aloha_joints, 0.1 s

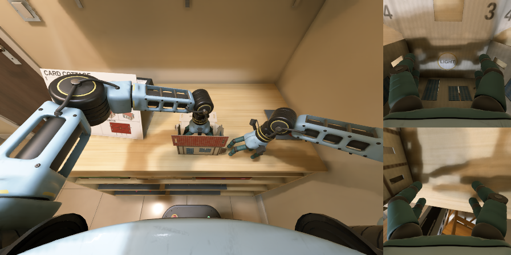R joints 88 74 -108 125 -93 63 -39, 372 -221 37, 1 25 -97, -2 -97 -25, 90, tips 19 -53 131, 19 53 131, -19 54 131, -19 -53 131. L joints 92 8 -108 86 -87 73 -14, 437 -33 43, 0 1 -100, -2 -100 -1, 112, tips 19 66 131, 19 -66 131, -19 -66 131, -19 66 131. Torso joints 664. Base. Head 0 54. Camera 127 -2 555, 59 0 -81, 0 -100 0
[1.607, 0.131, -1.882, 1.501, -1.510, 1.273, -0.239, 1.00, 0.019, 0.066, 0.131, 0.019, -0.066, 0.131, -0.019, -0.066, 0.131, -0.019, 0.066, 0.131, 1.529, 1.290, -1.877, 2.190, -1.630, 1.094, -0.674, 0.80, 0.019, -0.053, 0.131, 0.019, 0.053, 0.131, -0.019, 0.054, 0.131, -0.019, -0.053, 0.131, 0.664, 0.000, 0.000, 0.000, -0.001, 0.941]

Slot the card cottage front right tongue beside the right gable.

[1.560, 0.117, -1.915, 1.475, -1.550, 1.227, -0.238, 1.00, 0.019, 0.066, 0.131, 0.019, -0.066, 0.131, -0.019, -0.067, 0.131, -0.019, 0.066, 0.131, 1.529, 1.290, -1.877, 2.191, -1.629, 1.094, -0.674, 0.81, 0.019, -0.054, 0.131, 0.019, 0.053, 0.131, -0.019, 0.053, 0.132, -0.019, -0.053, 0.131, 0.664, 0.000, 0.000, 0.000, -0.001, 0.941]
